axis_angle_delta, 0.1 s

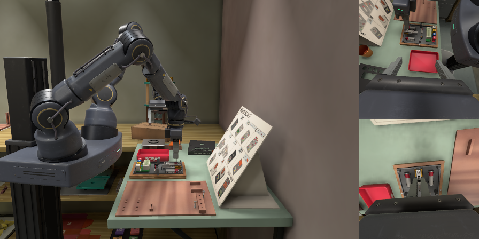R 411 109 66, 0 0 -100, 20 -98 0, 8. L 296 317 159, 14 -69 -71, -98 -20 0, 90. Base. Camera 617 -1022 443, -16 97 -19, 99 17 1

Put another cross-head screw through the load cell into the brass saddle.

right position: 0.0 -0.1 -0.3; rotation: 0.82 -0.06 0.58 0.1; gripper: 0.0
left position: 0.0 0.0 0.0
base: 0.0 0.0 0.0
